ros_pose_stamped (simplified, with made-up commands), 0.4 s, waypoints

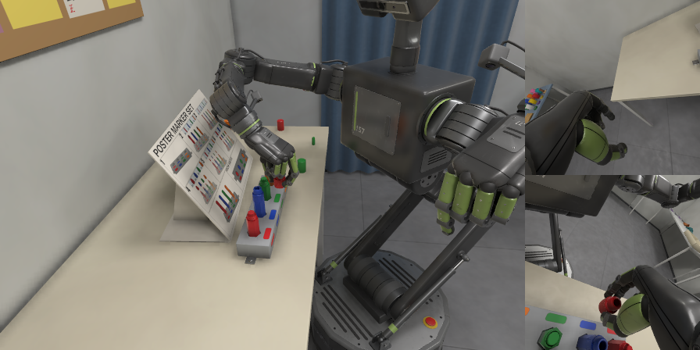R 387 8 148, -1 -1 -100, -62 78 0, 20, tips 15 27 124, 24 62 125, 6 63 125, -11 43 56, -22 42 51. L 340 431 301, 0 0 -100, -100 9 0, 27, tips 15 -17 125, 15 -75 125, 6 -44 74, -10 -41 66, -21 -39 59. Base. Camera 700 627 599, -34 -78 -53, -89 44 -8
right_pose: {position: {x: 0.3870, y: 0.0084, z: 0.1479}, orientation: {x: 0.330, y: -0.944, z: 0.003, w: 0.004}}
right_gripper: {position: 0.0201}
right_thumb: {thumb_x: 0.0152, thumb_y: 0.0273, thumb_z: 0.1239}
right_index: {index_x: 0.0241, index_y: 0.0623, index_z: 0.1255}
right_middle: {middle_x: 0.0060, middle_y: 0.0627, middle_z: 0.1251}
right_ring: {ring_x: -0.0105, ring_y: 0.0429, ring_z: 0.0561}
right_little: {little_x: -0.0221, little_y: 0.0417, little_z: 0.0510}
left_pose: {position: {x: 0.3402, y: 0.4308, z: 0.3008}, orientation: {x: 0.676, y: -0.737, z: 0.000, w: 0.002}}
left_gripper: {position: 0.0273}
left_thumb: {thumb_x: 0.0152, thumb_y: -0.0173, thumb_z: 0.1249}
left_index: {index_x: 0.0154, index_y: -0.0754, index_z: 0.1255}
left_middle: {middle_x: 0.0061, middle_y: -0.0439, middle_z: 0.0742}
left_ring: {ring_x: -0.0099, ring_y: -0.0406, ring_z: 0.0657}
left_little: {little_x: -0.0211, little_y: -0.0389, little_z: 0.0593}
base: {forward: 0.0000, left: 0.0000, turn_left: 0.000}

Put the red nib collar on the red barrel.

right_pose: {position: {x: 0.4692, y: 0.0381, z: 0.1440}, orientation: {x: 0.430, y: -0.903, z: 0.002, w: 0.003}}
right_gripper: {position: 0.0055}
right_thumb: {thumb_x: 0.0165, thumb_y: 0.0421, thumb_z: 0.1196}
right_index: {index_x: 0.0224, index_y: 0.0534, index_z: 0.1226}
right_middle: {middle_x: 0.0058, middle_y: 0.0564, middle_z: 0.1226}
right_ring: {ring_x: -0.0107, ring_y: 0.0431, ring_z: 0.0559}
right_little: {little_x: -0.0215, little_y: 0.0412, little_z: 0.0511}
left_pose: {position: {x: 0.3404, y: 0.4307, z: 0.3004}, orientation: {x: 0.676, y: -0.737, z: 0.000, w: 0.002}}
left_thumb: {thumb_x: 0.0153, thumb_y: -0.0174, thumb_z: 0.1249}
left_index: {index_x: 0.0153, index_y: -0.0760, index_z: 0.1254}
left_middle: {middle_x: 0.0060, middle_y: -0.0440, middle_z: 0.0744}
left_ring: {ring_x: -0.0101, ring_y: -0.0406, ring_z: 0.0654}
left_little: {little_x: -0.0208, little_y: -0.0388, little_z: 0.0594}
base: {forward: 0.0000, left: 0.0001, turn_left: 0.000}
